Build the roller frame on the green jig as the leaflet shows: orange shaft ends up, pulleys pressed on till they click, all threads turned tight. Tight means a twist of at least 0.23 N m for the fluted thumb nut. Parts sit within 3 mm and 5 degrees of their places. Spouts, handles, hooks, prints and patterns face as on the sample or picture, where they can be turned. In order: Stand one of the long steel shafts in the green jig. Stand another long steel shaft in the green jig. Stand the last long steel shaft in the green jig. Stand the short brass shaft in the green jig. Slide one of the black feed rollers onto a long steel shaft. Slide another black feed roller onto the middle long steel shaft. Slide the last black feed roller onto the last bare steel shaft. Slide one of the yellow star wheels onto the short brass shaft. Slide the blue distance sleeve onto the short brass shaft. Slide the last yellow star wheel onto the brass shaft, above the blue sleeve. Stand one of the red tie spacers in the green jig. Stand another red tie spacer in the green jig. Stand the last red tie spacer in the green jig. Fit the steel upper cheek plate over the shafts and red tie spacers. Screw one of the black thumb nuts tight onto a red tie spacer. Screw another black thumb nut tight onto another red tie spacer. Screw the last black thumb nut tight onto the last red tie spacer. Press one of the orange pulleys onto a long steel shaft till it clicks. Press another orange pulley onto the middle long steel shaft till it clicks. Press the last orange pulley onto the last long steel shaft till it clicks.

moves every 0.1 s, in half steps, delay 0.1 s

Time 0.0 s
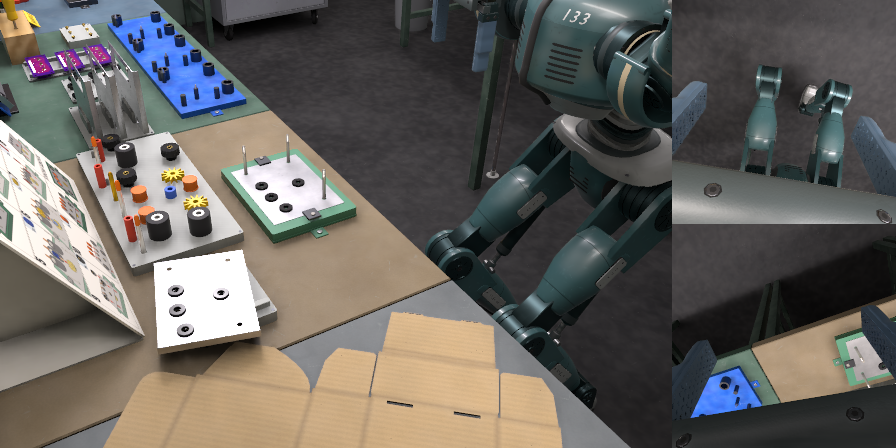C537 R521587562500600500537500407110e547552630 L545597483500600500464500593110e608554444

hold
L505500495
L514500485
L534502468
L551502450
L567502436e571526453
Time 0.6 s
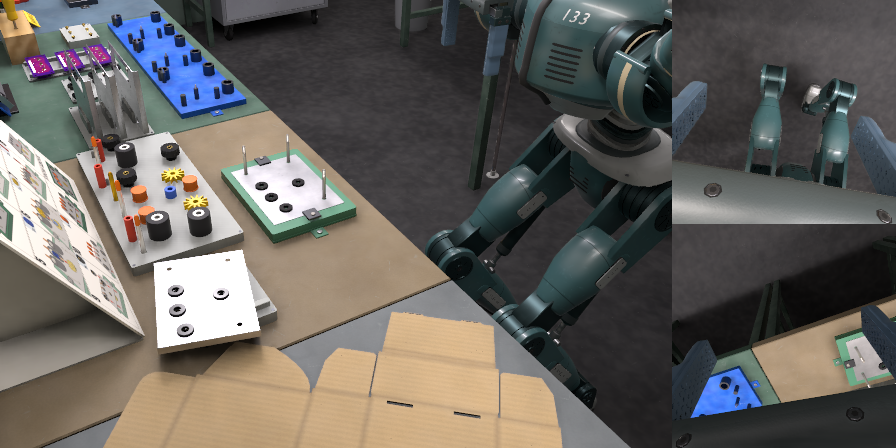C537 R521587562500600500537500407110e547552630 L549597479500600500464501593110e611555441

L578502426e584534451
L584502421e586546451
L584504420e583554454
L579504422e575558461
L573502431e567556469
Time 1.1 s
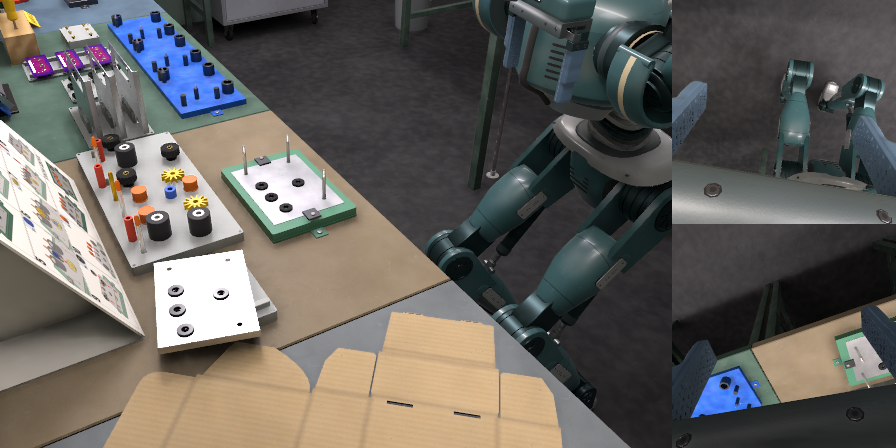C537 R521587562500600500537500407110e547552630 L570598459500600500464500593110e632566428

L559502446
L539500463
L518500480
L506500493
hold
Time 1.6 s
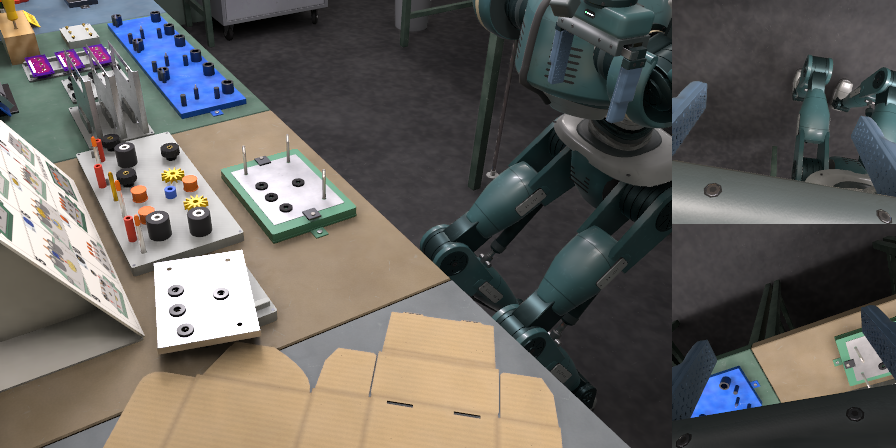C537 R521587562500600500537500407110e547552630 L581598448500600500463500593110e643577423

hold
hold
B504499503
B513497512
L498500499 B526495524
B539493536
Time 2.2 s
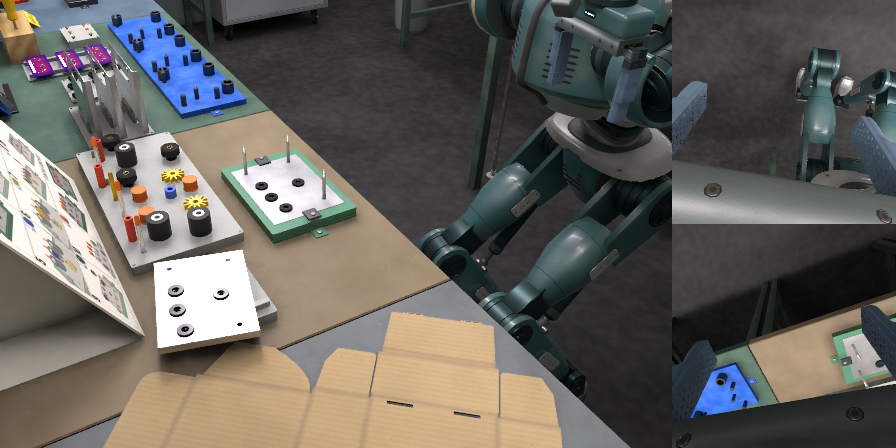C537 R518587560500600500539500408110e544552629 L580598447500600499461501592110e643577423

B550492546
B557490553
B562490558
B565490560
B564490559
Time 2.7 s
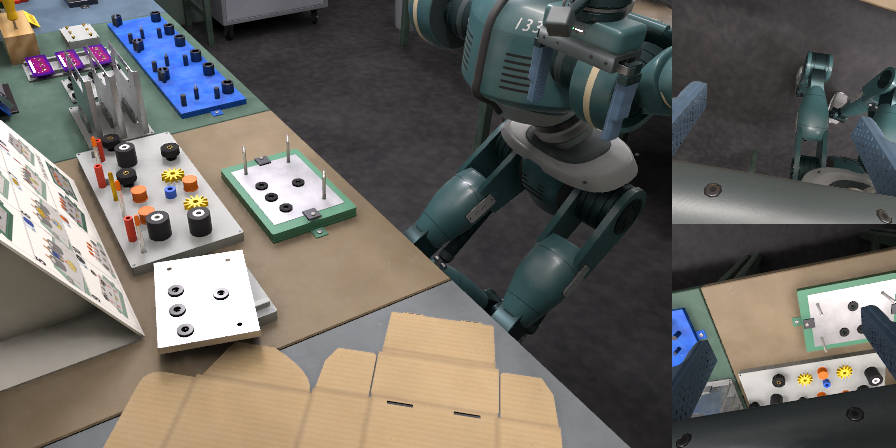C537 R490587533500600500555500417110e507552608 L572598434500600499445501584110e639577422

B559490555
B552491549
B543493540
B532495531
B519497519
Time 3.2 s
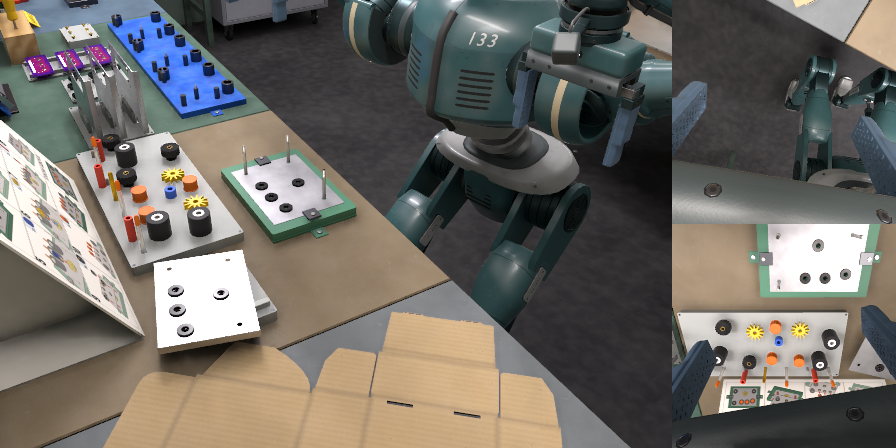C537 R468587502500600500569500428110e469552576 L566598419501600500431501573110e634577419

hold
hold
hold
hold
hold
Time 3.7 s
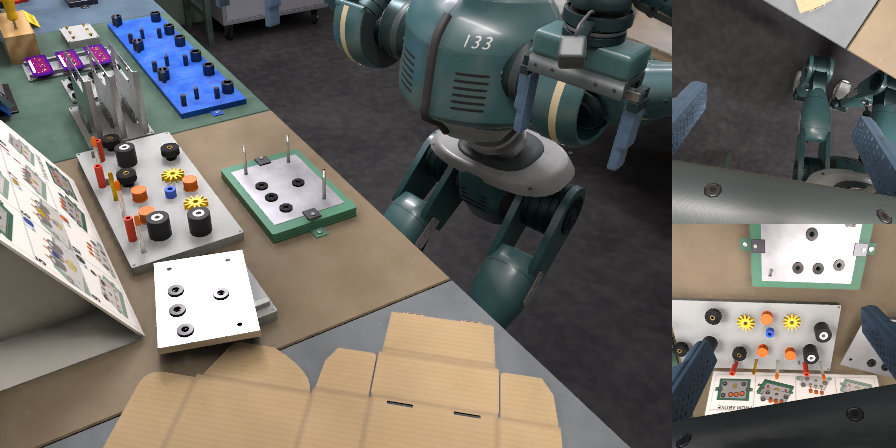C537 R467587498500600500571500429110e464552571 L567598417501600500430501571110e634577418

hold
hold
E491506
E473517
E458527
E459526
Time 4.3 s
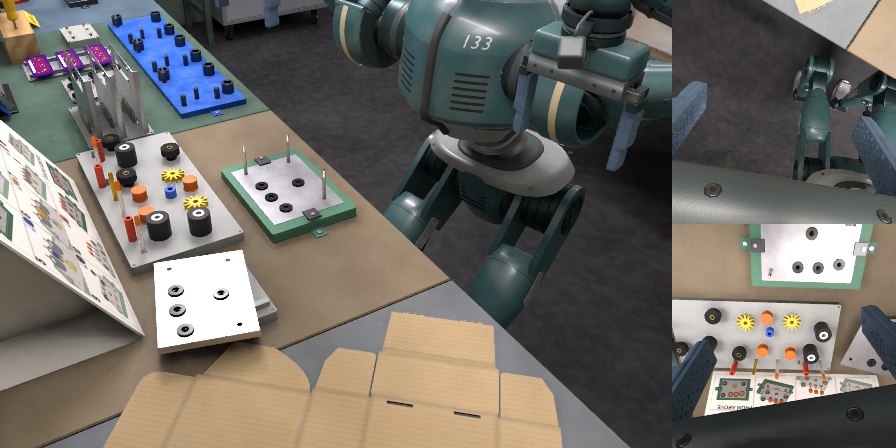C537 R466587498500600500571500429110e464552571 L566598417501600500430501571110e634577418

hold
hold
hold
hold
hold
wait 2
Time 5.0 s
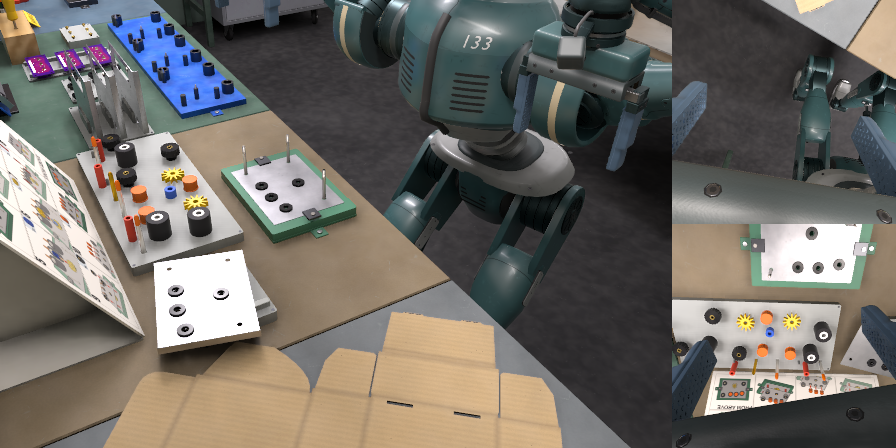C537 R466587498500600500571500429110e464552571 L566598417501600500430501571110e634577418

R493506501500504500500
R483512502500508500491
R464524503500516500500
R449536506500524500483
R434546507500532500500
R427550508500536500489
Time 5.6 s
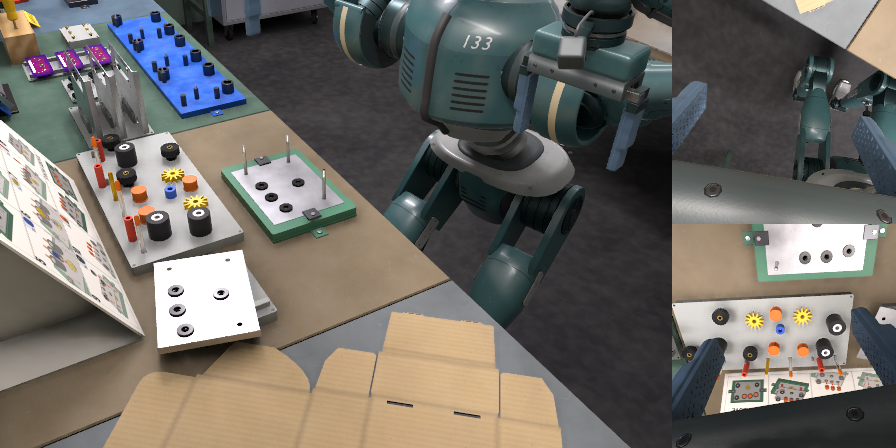C537 R460592499500600500562500422092e461554572 L566598417501600500430501571110e634577418

R423552508500536500500
R423554508500536500489
R425552507500536500500e474532502
R423552508499538502490e470538500
R423552508501538503500
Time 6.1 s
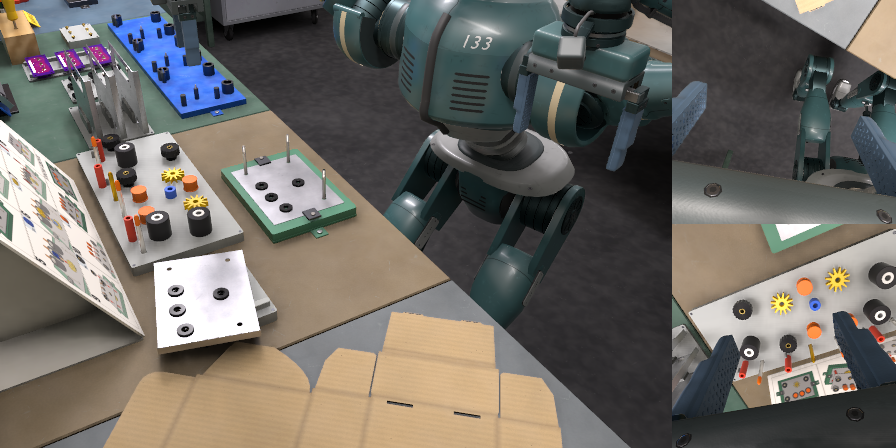C537 R440605500501600500534500406071e455562573 L566598417500600500430501571110e634576418

R424552509502538501490
R425552507500536500500e478534490
R423554508500536500490e474546490
R423554508499536502500e477540488
R424552509499538502490e480532482
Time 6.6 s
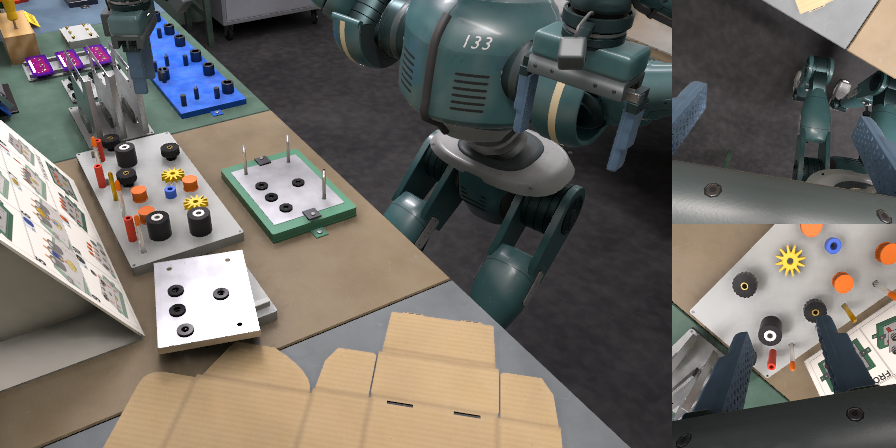C537 R420619502501600500500500400044e448572571 L566598417501600500430501571110e634577418

R424550509499538502500e479536480
R424552509500536500492e480536473
R433548507500532500500
R443540505501528503500
R460528503501520503500
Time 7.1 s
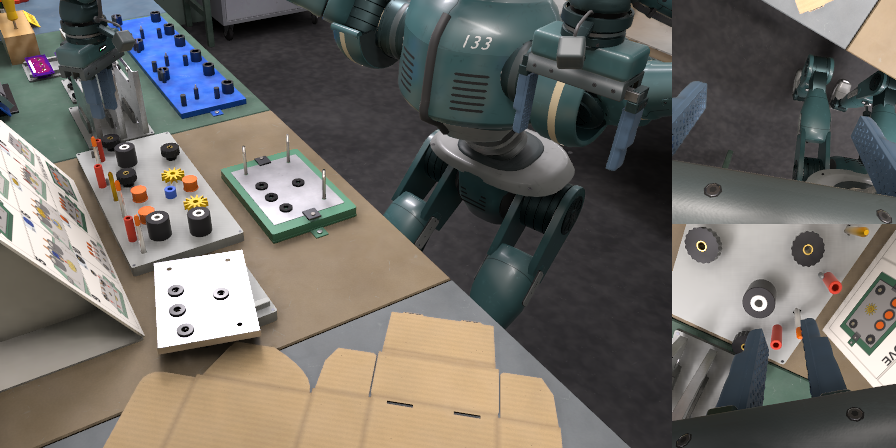C537 R400633504501600500468500405026e444581565 L566598417501600500430501571110e634576418

R476516503500512500500
R488506500
R497502501499502502497
hold
R500500500500500500500
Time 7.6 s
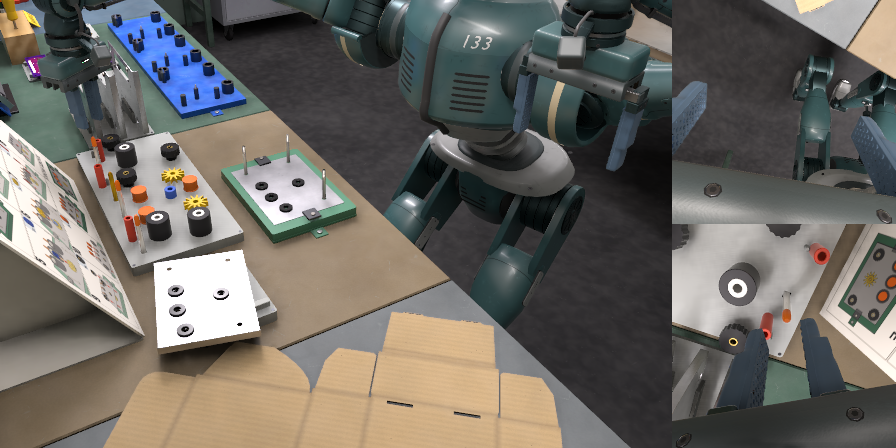C537 R394637505500600500458500409023e443583562 L566598417501600500430501571110e634577418

hold
R500500500
hold
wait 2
R500508500
R499518497
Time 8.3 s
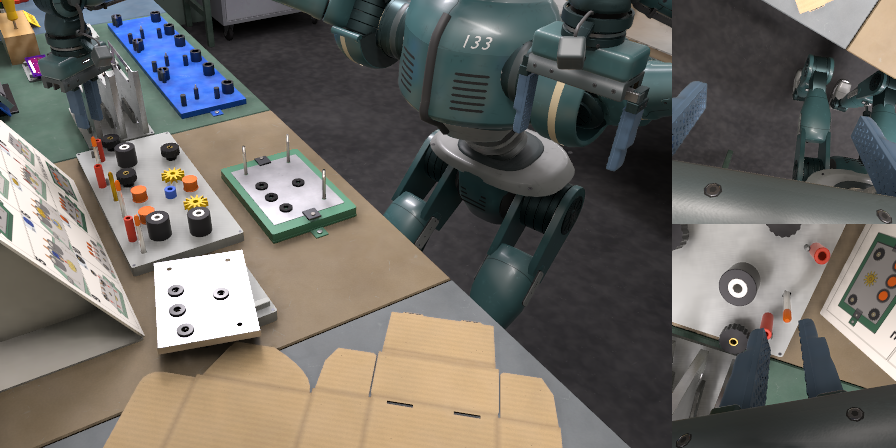C537 R394637505500600500458500409023e443583562 L566598417501600500430501571110e634577418

R497536496500498500500
R497550496
R498556499
R498554499e493530505
R500542500e493528505
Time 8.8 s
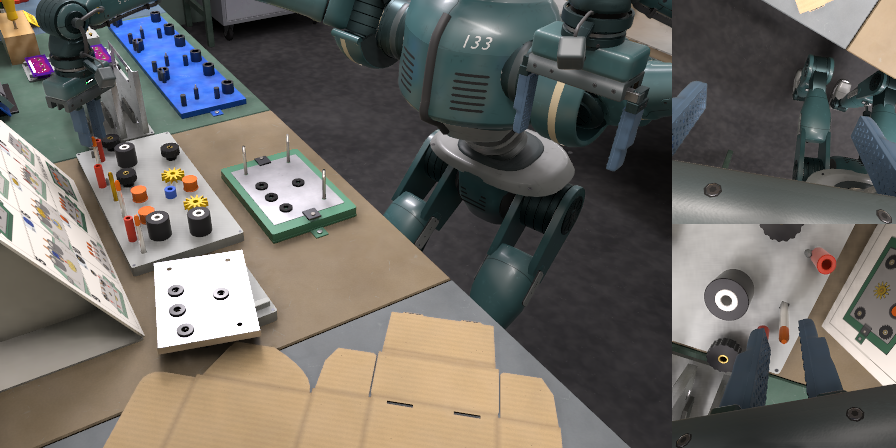C537 R393647504500600500458500409023e441587562 L566598417501600500430501571110e634577418

R500528500500500500493
R500512500
R500506500
hold
hold
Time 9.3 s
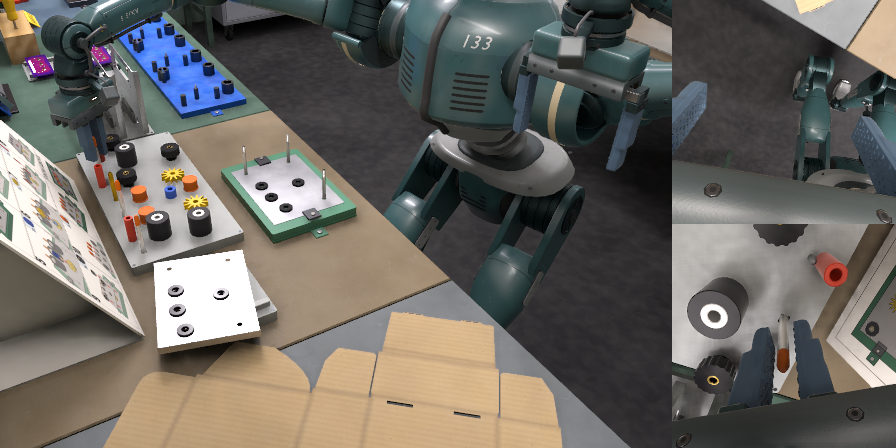C537 R393653504500600500459500409016e440591563 L566598417501600500430501571110e634576418

R500500500500500500484
hold
hold
hold
R500498500
R500488500
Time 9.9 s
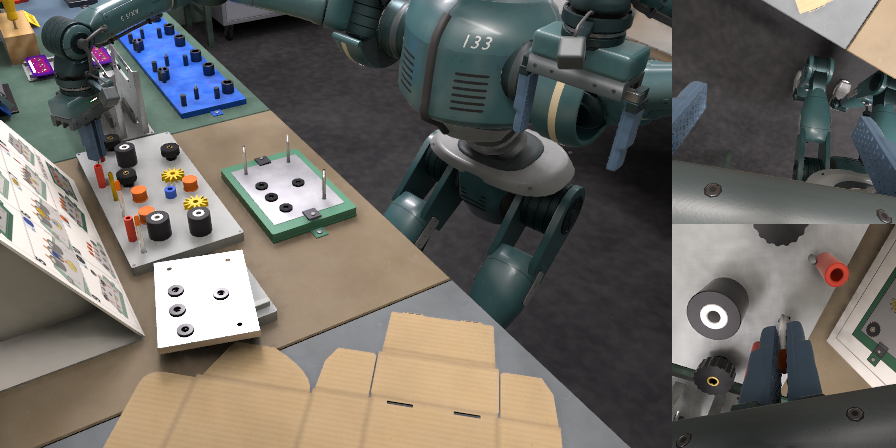C537 R393654504500600500459500409006e440591563 L566598417501600500430501571110e634576418

R500476500
R500452500
R505434498
R534438491
R567456486
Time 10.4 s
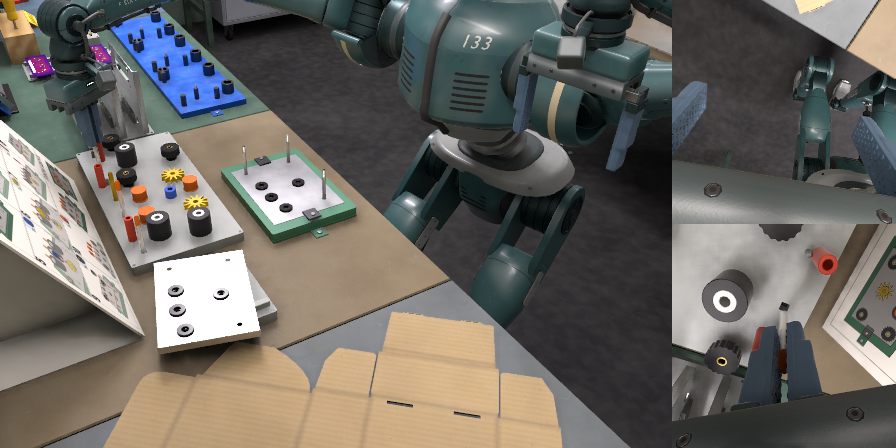C537 R394644504500600500459500409006e441588563 L566598417501600500430501571110e634576418

R588480484
R601496482e510482533
R605506480
R605508480
R605508480
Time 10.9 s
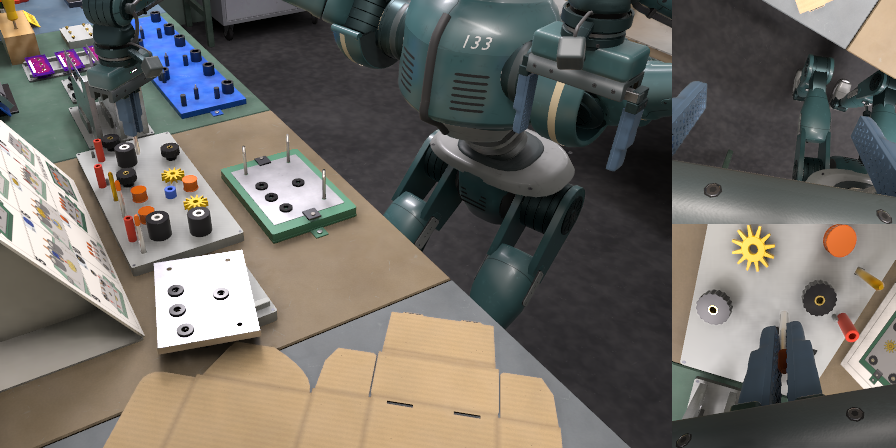C537 R416639500500600500459500409006e443583571 L566598417501600500430501571110e634577418

R605506480
R605506480e506482494
R605506480
R605506480
R603506479
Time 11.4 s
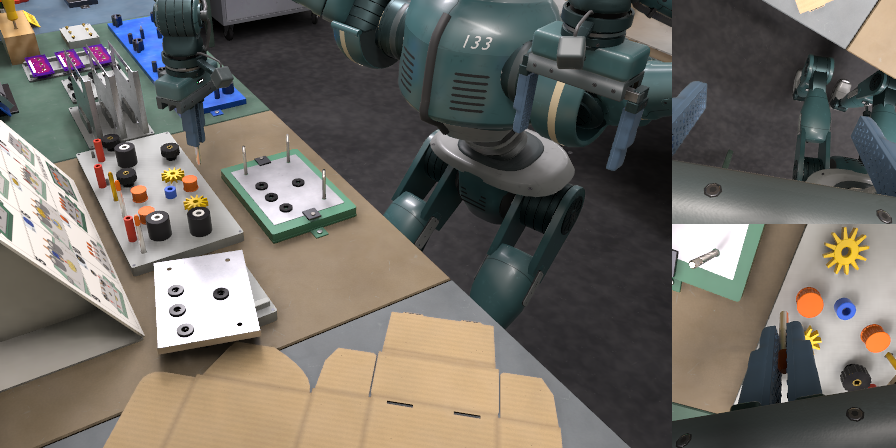C537 R444641495500600500458500409006e445579570 L566598417501600500430501571110e634576418

R595506481500500500500
R578504486
R556504489
R535502494
R515500497
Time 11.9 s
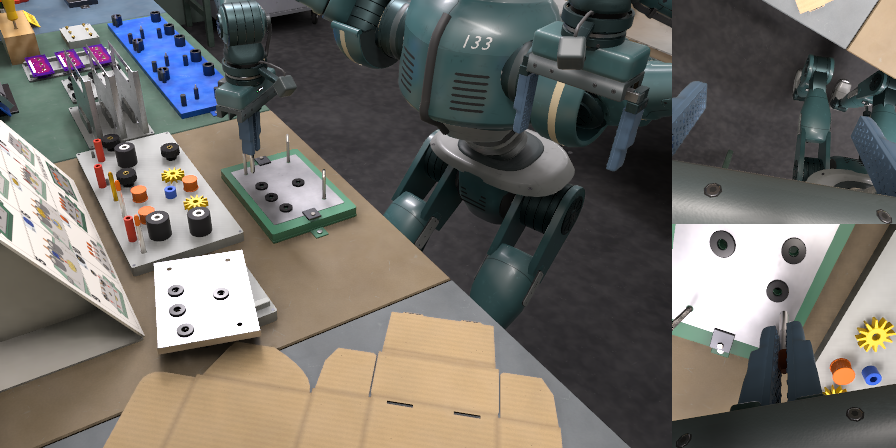C537 R466642491500600501458500409006e446576563 L566598417501600500430501571110e634576418

hold
hold
R500510500e501496498
R501520498
R501526498500502500500
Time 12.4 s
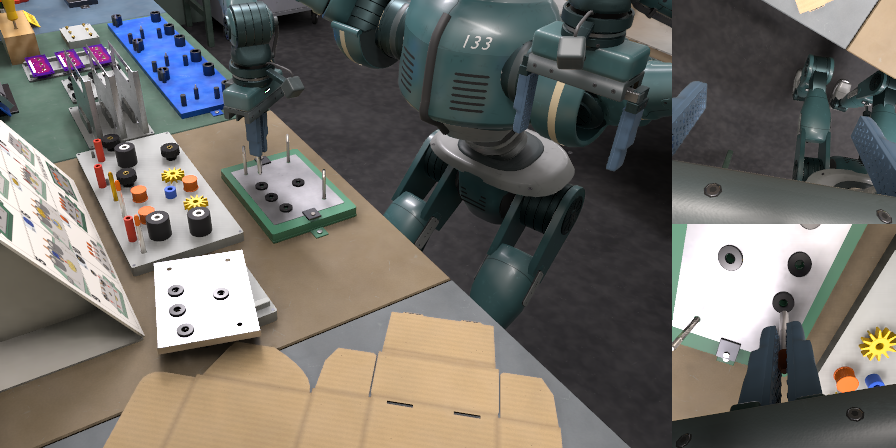C537 R468643491500600500458501409006e446575562 L566598417501600500430501571110e634576418

R500528500498502499500
R499530502
R500530500
R500526500
R500520500
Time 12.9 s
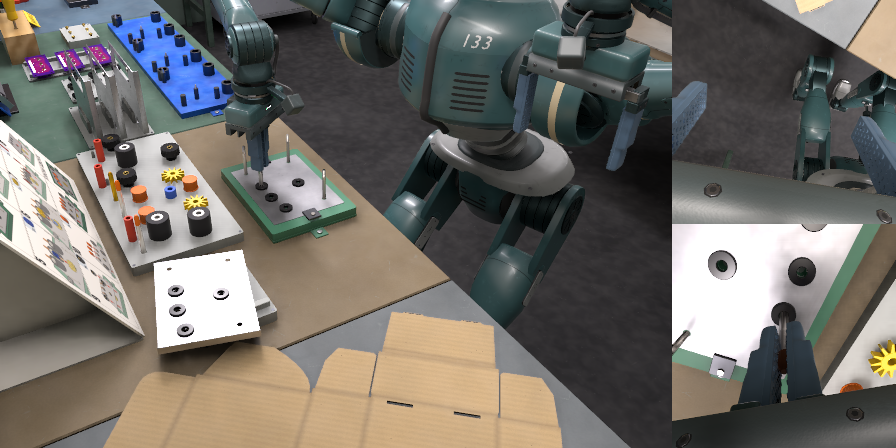C537 R468651491501600500457500410006e445578560 L566598417501600500430501571110e634576418

hold
hold
hold
R500502500500500500516
hold
hold
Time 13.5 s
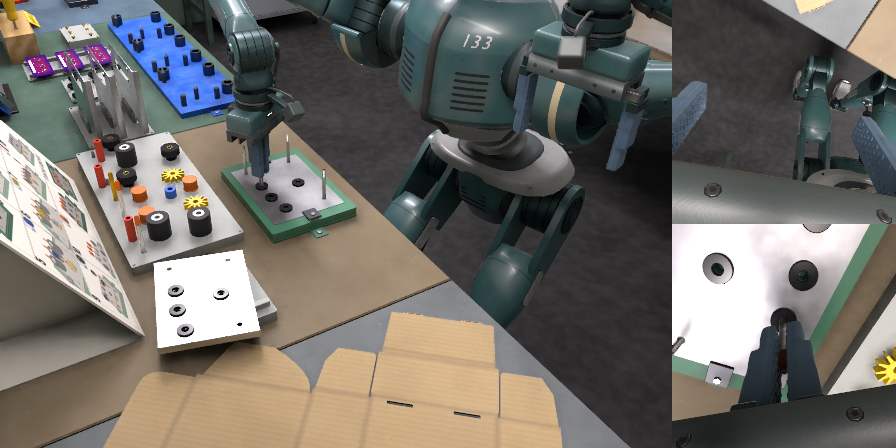C537 R468653491501600500458500409009e444579560 L566598417501600500430501571110e634576418

hold
R500494500
R500484500
R498466499
R498444499
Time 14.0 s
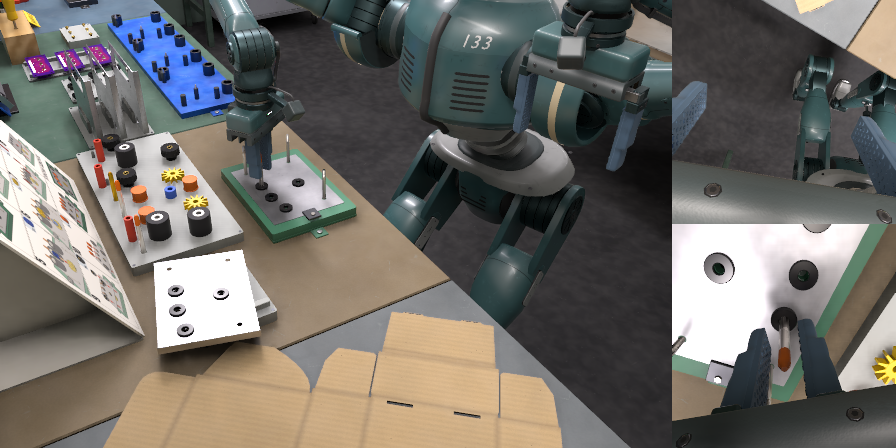C537 R468652491501600500458500409022e444578560 L566598417501600500430501571110e634576418

R491436495500502500500e512474511
R474446490500504500500
R450466479500508500500
R429486472500514500500
R413500468500516500500
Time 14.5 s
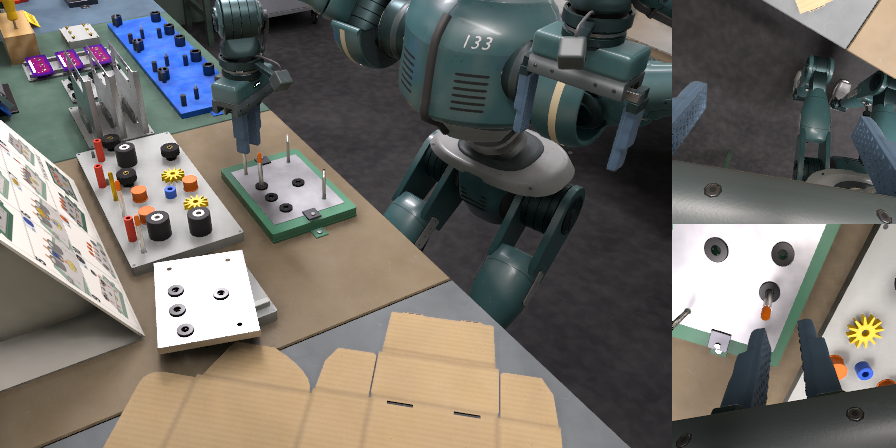C537 R463639489500600499455500411022e446574562 L567598417501600500430501571110e634577418

R406506464500518500500e496510470
R404506463502518501500e498508462
R404504463502518501500e498510458
R404504463499516502500e498516453
R402504462499516502500e501518448
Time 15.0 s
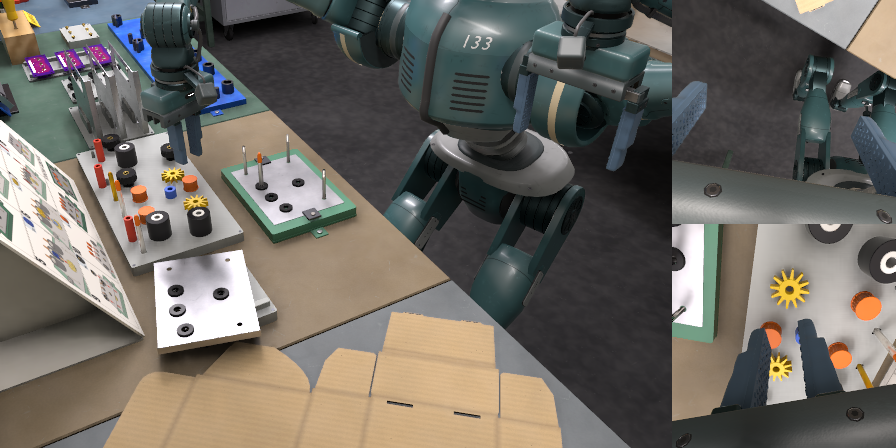C537 R439639479501600500441501419022e445577554 L566598417501600500430501571110e634576418

R410506465499516502500e501520444
R421504469500516500500e504520443
R438504475499512502500
R459502484499506502500
R478502490499504502500
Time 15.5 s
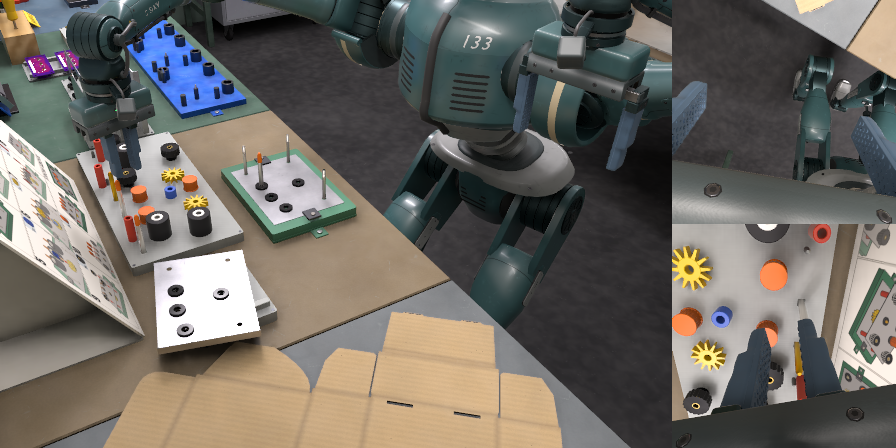C537 R417640471501600500431501428022e446583540 L566598417501600500430501571110e634577418

hold
R498500499
hold
hold
R500510500
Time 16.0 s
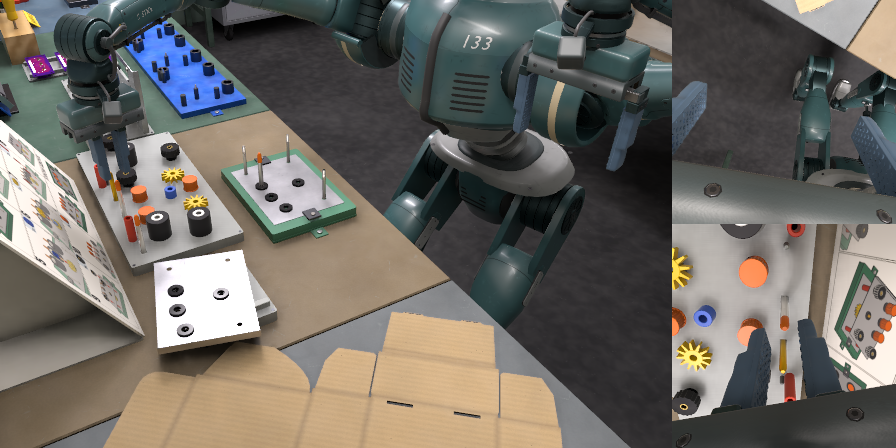C537 R414640470500600499429500429022e446584538 L566598417501600500430501571110e634577418

R500524500
R500544500502498501500
R500556500
R500550500
R499536502500500500494
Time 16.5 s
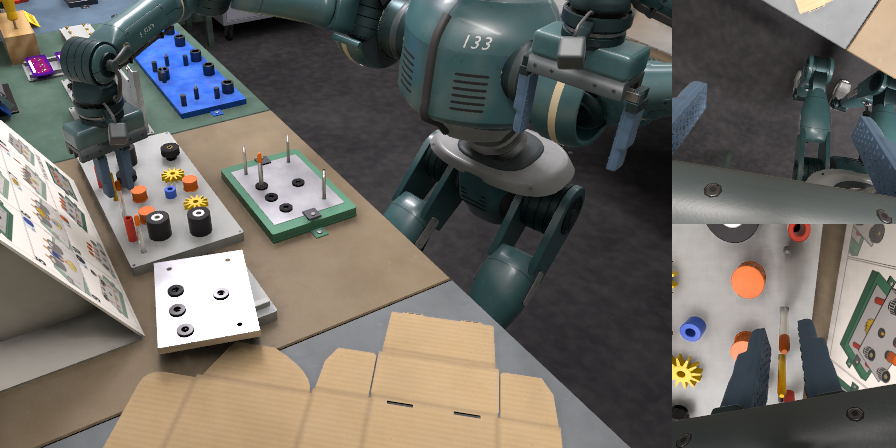C537 R414650469500600500430500429022e445587538 L566598417501600500430501571110e634577418

R497518501
R500508500
R500502500
R500500500500500500484
hold
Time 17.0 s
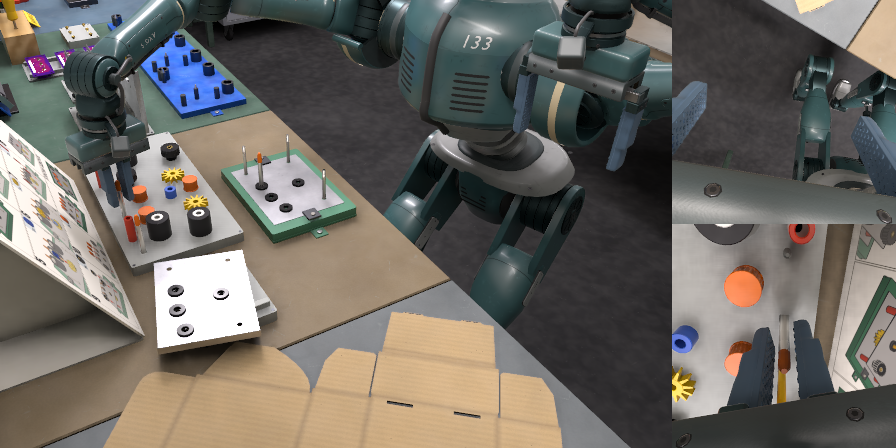C537 R414654470500600500430500429012e444589538 L566598417501600500430501571110e634577418

hold
hold
R500498500
R500488500
R503474499
R511452501
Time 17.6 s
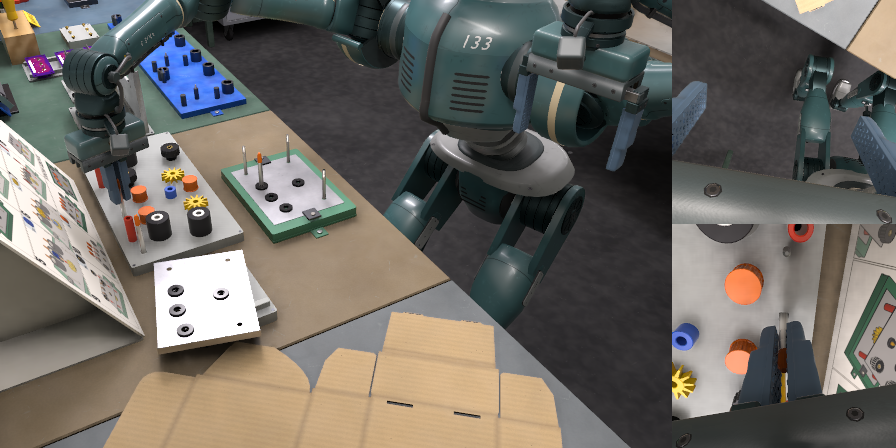C537 R413652470500600500430500429006e444589538 L566598417501600500430501571110e634577418

R525440504
R558454511e504460534
R590480519e502462547
R604496523e502470547
R607500522e502476538
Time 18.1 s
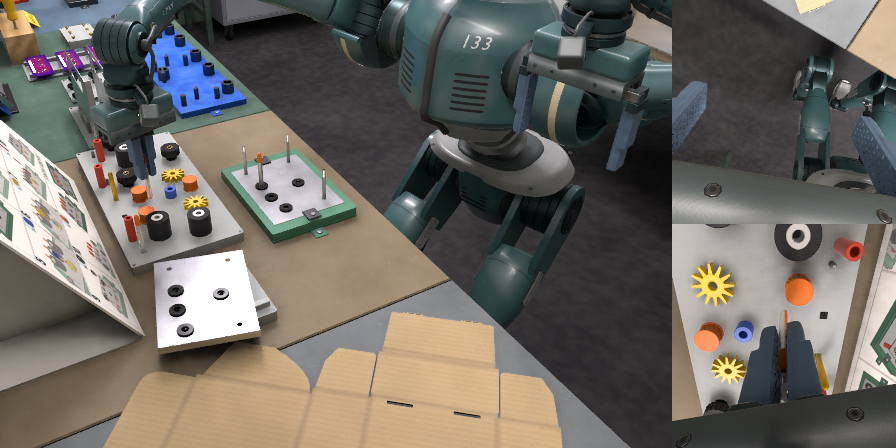C537 R428642473499600500430500429006e445581544 L566598417501600500430501571110e634577418

R609500521e503478531
R609500521e505480523
R611502522e507480517
R607502522499502497500e509480509
R599500520
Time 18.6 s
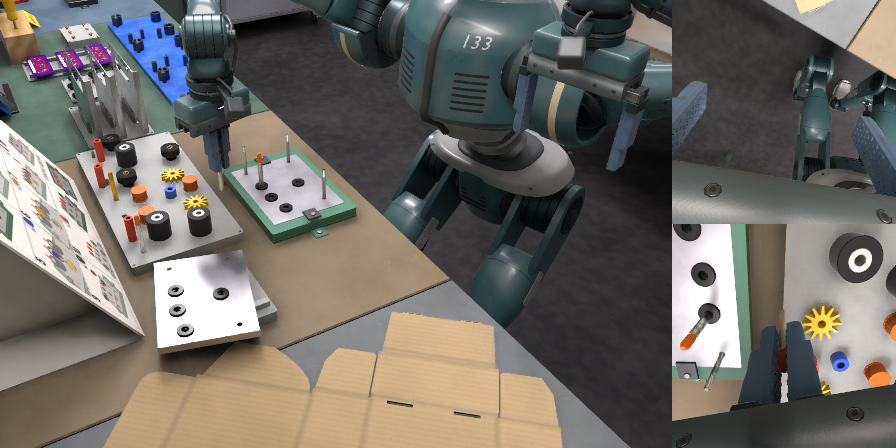C537 R456642479500600500430500429006e447575552 L566598417501600500430501571110e634577418

R584500516
R560500512
R537500507
R519500503
hold
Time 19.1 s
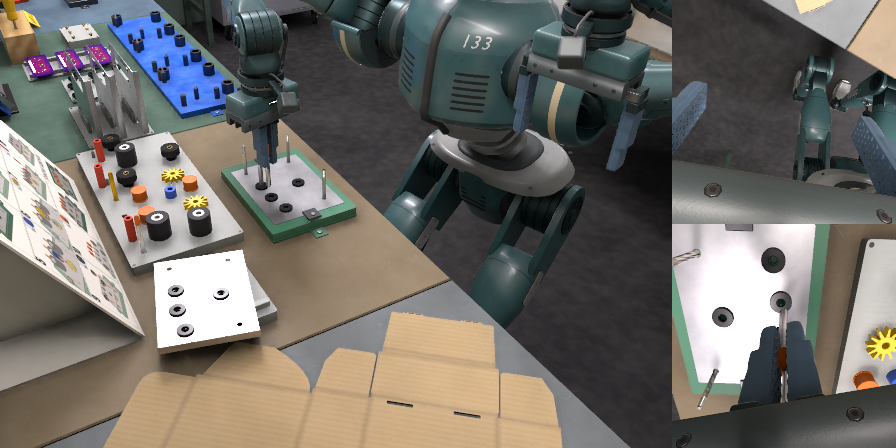C537 R473643482501600500429500429006e448571552 L566598417501600500430501571110e634576418

hold
hold
R498510499
R497520501
R499526502
R499528502
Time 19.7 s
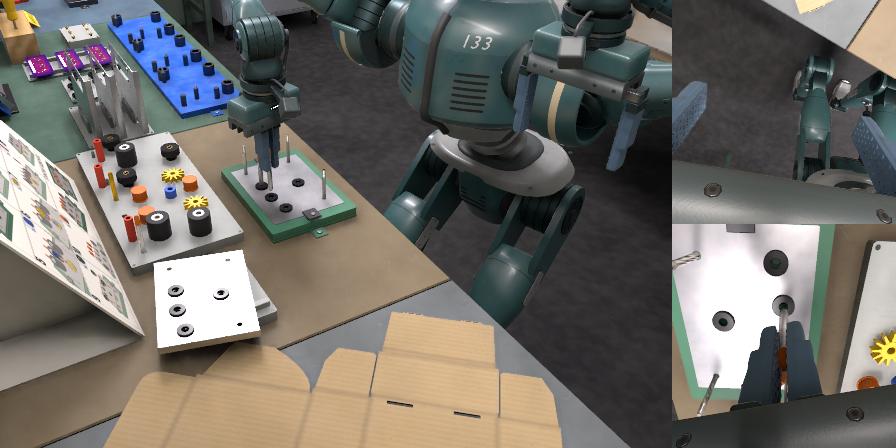C537 R473645482501600500429501429006e448572551 L566598417501600500430501571110e634576418

R500528500
R500528500
R500524500
R500520500e502500492
R500512500e503496495
